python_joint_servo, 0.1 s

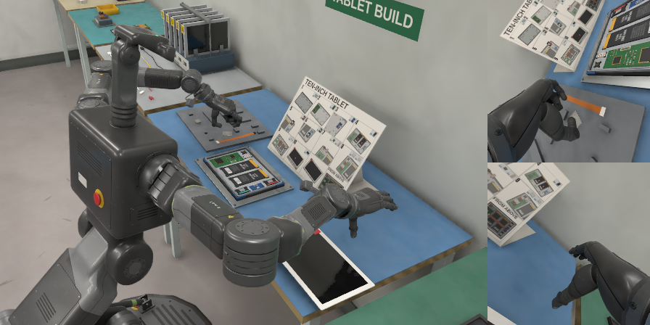R joints 52 108 -53 121 -138 25 -121, 474 -480 106, 41 -8 -91, 91 -4 42, 96, tips 15 -12 123, 21 106 124, 4 106 125, -13 107 122, -28 104 102. L joints 100 62 -93 105 88 -42 -11, 555 217 49, 19 0 -98, -61 78 -12, 25, tips 17 -19 106, 16 -75 108, 7 -44 74, -10 -40 66, -21 -39 60. Torso joints 177. Base. Camera -371 -975 878, 54 64 -55, 77 -64 1
right.servo_j([0.903, 1.878, -0.931, 2.111, -2.412, 0.433, -2.109])
right.gripper.move(0.096)
right.move_thumb(0.015, -0.012, 0.123)
right.move_index(0.021, 0.106, 0.124)
right.move_middle(0.004, 0.106, 0.125)
right.move_ring(-0.013, 0.107, 0.122)
right.move_little(-0.028, 0.104, 0.102)
left.servo_j([1.748, 1.079, -1.631, 1.836, 1.541, -0.736, -0.189])
left.gripper.move(0.025)
left.move_thumb(0.017, -0.019, 0.106)
left.move_index(0.016, -0.075, 0.108)
left.move_middle(0.007, -0.044, 0.074)
left.move_ring(-0.010, -0.040, 0.066)
left.move_little(-0.021, -0.039, 0.060)
torso.move(0.177)
base.move(0.000, 0.000, 0.000)

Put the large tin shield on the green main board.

left.servo_j([1.749, 1.063, -1.637, 1.764, 1.567, -0.808, -0.103])
left.move_index(0.016, -0.074, 0.108)
